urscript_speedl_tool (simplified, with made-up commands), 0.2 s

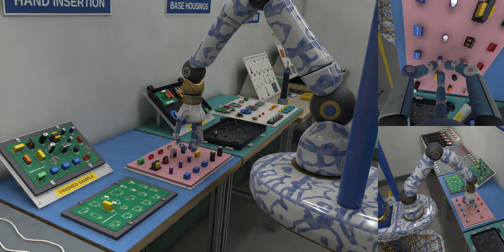R 27 456 1174, 0 100 0, -66 0 75, 17, tips 0 -17 147, 15 8 147, -15 8 147. Base. Camera 510, 2 31 95, 100 -5 0

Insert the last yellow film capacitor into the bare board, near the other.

speedl(in_tool([-0.176, 0.049, 0.030, 0.01, 0.02, 0.63]), a=5)
rq_move(224)
set_thumb([0.000, 0.000, 0.000])
set_index([0.000, 0.000, 0.000])
set_middle([0.000, 0.000, 0.000])
set_base([0.000, 0.000, 0.00])
